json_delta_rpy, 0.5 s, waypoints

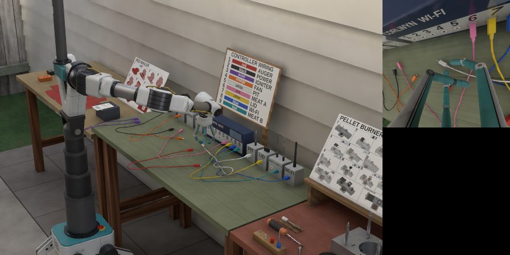R 612 -294 44, 24 34 -91, -52 -75 -42, 49, tips 0 53 154, 17 9 200, -17 10 200. Base. Camera -837 -2693 1330, 45 80 -40, 87 -50 0

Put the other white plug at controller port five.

{"arm": {"position": {"x": 0.8, "y": 16.6, "z": -9.6}, "rotation": {"roll": 0.3, "pitch": -0.1, "yaw": 4.4}, "thumb": {"thumb_x": 0.0, "thumb_y": -0.1, "thumb_z": 0.0}, "index": {"index_x": 0.0, "index_y": 0.1, "index_z": 0.0}, "middle": {"middle_x": 0.6, "middle_y": 0.0, "middle_z": 0.1}}}
